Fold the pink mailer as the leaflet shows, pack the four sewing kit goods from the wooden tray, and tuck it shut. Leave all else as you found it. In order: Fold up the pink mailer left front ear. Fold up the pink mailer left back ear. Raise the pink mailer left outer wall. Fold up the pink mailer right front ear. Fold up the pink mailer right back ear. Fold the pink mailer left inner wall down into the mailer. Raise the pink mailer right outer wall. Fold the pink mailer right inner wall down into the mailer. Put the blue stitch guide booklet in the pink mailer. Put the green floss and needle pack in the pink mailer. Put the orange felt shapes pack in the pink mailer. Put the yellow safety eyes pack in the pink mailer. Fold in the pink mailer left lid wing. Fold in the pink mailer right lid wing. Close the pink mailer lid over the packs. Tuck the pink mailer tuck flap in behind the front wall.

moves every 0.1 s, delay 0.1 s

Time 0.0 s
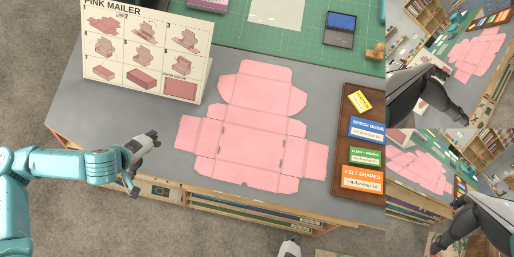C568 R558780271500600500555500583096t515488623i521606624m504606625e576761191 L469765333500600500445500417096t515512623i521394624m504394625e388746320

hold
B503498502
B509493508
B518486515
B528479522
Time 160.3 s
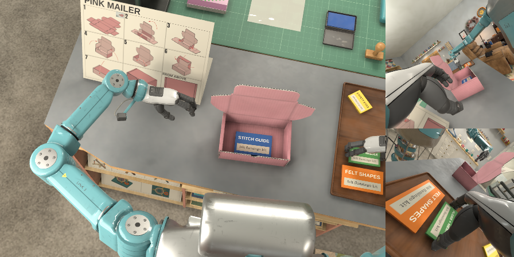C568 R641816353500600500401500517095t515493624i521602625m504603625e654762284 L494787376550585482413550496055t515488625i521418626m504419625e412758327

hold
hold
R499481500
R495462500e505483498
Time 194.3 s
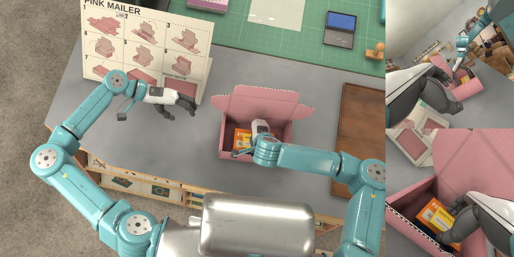C568 R551810364500600500514500599057t515508625i521581625m504580625e619766319 L494787376549585482413550496055t515488625i521418626m504419625e412758327

R500484501t500502500i500501500m500502500
R499492500t500503500
Ri500499500
R500500500i500499500
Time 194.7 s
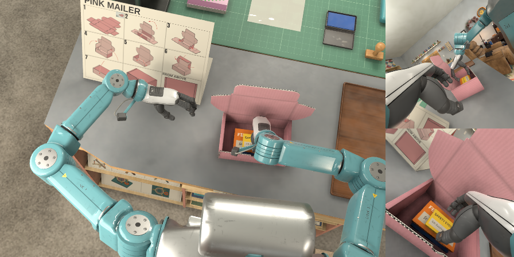C568 R552806364500600500514500599057t515510625i521583625m504581625e619763319 L494787376550585482413550496055t515488625i521418626m504419625e412758327

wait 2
R500500499t500501500 B501498502
R499500498500501500500 L499500500500501500500 B502495505
R499500497500502500500 L500500500500502500500 B503493508
R498500496500502500500 L500500500500502500500 B504491510
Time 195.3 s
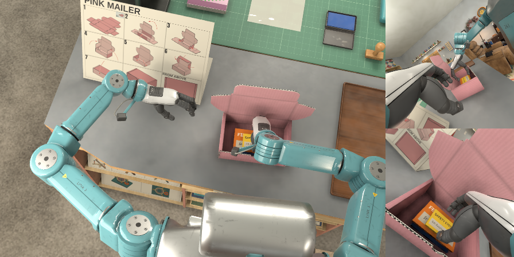C568 R551806364500600500514500599055t515511625i521582625m504582625e619764321 L494787376550585482413550496055t515488625i521418626m504419625e413758327

R497500495500502500500 L499500501500502500500 B505489512
R497500495500503500500 L498500501500503500500 B506487513
R498501495500503500500 L499500501500503500500 B506487513
R497501495500503500500 L499500501500503500500 B506487513
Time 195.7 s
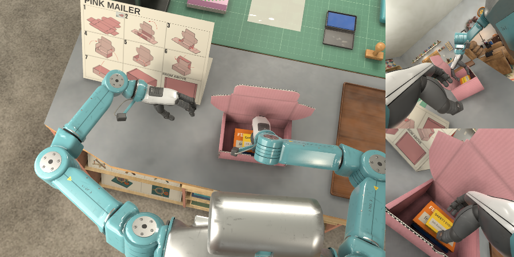C568 R551805364500600500514500599055t515512625i521582625m504582625e620764325 L494787376550585482413550496055t515488625i521418626m504419625e415759325

R497500495 L498500500500503500500 B506489512
R497500496500502500500 B505490510
R498500497 L499500500500502500500 B503492508
R499500497500501500500 B502495506
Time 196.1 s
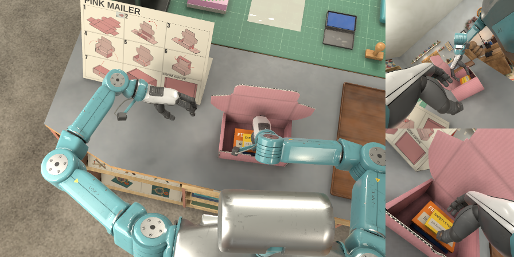C568 R552806364500600500514500599055t515512625i521582625m504582625e621765330 L494787376550585482413550496055t515488625i521418626m504419625e419759324

R499499498500501500500
R499500500
hold
hold
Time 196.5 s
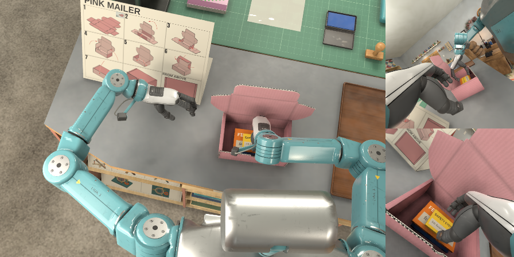C568 R551806364500600500514500599055t515512625i521582625m504582625e621765331 L494787376550585481413550496055t515488625i521418626m504419625e420759323

hold
hold
R500501499t500502500i500498500m500499500 L508503513497500498500t500499500i500502500m500502500
R500501497t500507500i500493500m500493500 L516506526494499496500t500493500i500507500m500507500
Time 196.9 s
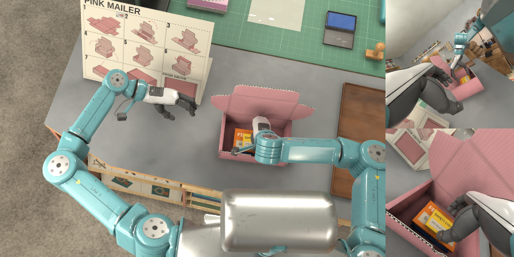C568 R551806364500600500514500599055t515512625i521582625m504582625e621765331 L494787376550585481413550496055t515488625i521418626m504419625e420759323

Rt500512500i500488500m500488500 L521508533492499495500t500488500i500512500m500512500
Rt500511500i500488500m500488500 L521509533492499495500t500493500i500507500m500503500
Rt500501500i500499500m501500500 L521509533493499496500t500493499i500505499m500502499e542515529
Rt500506499i500496500m500499500 L520509531493499496500t499500500i500503500m500502500e545514525
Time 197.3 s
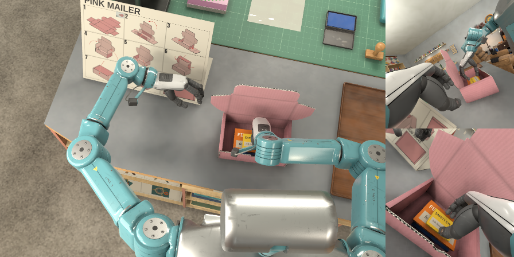C568 R551806363500600500514500599032t515522625i521570625m504570625e621765331 L503790389556578472417555490037t515479625i521428626m504427625e433764335

Rt500503500m500497500 L513507519t500500499i500501500m500501500e530509515
R500500500t500504500 L505502506499499499500t501490498i500507499m500504499
Rt500502500m500499500 L500500500500499500500t500498500i500501500m500502500
Rt501507498i500495499m500498499 L499500500t500496500i500503500
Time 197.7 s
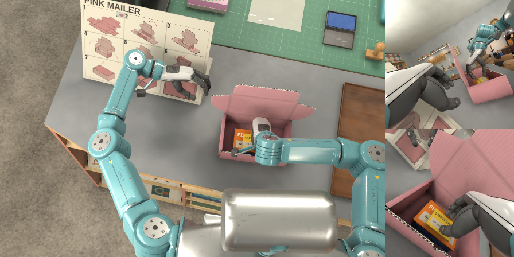C568 R551806363500600500514500599027t515526624i521567625m504568625e621765331 L507791396559575469420558486027t516473623i521433625m504430624e445768342

R501502500t500501500i501500500m500499500 Lt500490498i500507498m500504499
R501503500i500501500 Lt500502500i500498500m500501500
R500506500 Lt500504501
R500510500
